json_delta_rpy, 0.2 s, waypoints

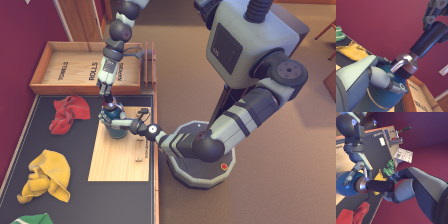R 554 -72 1123, 36 -19 -91, 47 88 0, 25, tips 13 19 104, 21 57 106, 6 56 105, -8 36 47. L 554 -74 991, 11 -99 -3, -99 -12 3, 65, tips 16 0 106, 19 -72 106, 6 -84 106, -8 -88 103. Base. Camera 582 439 1701, -28 -48 -83, -91 42 6

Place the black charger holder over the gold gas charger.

{"right": {"position": {"x": 0.6, "y": -0.1, "z": -2.9}, "grip": 0.12, "thumb": {"thumb_x": 1.5, "thumb_y": 20.4, "thumb_z": -6.0}, "index": {"index_x": -1.5, "index_y": -10.9, "index_z": -3.0}, "middle": {"middle_x": -0.4, "middle_y": -8.7, "middle_z": -3.0}, "ring": {"ring_x": 0.0, "ring_y": 0.1, "ring_z": 0.0}}, "left": {"position": {"x": -0.1, "y": -0.2, "z": -3.9}, "rotation": {"roll": 0.2, "pitch": 0.2, "yaw": 0.0}, "grip": 0.62, "thumb": {"thumb_x": -7.7, "thumb_y": -15.1, "thumb_z": 0.7}, "index": {"index_x": -0.2, "index_y": 1.3, "index_z": 0.0}, "middle": {"middle_x": -0.8, "middle_y": 11.2, "middle_z": -0.1}, "ring": {"ring_x": -0.6, "ring_y": 7.2, "ring_z": 1.7}}, "base": {"forward": -0.1, "left": 0.0, "turn_left": 0.0}}
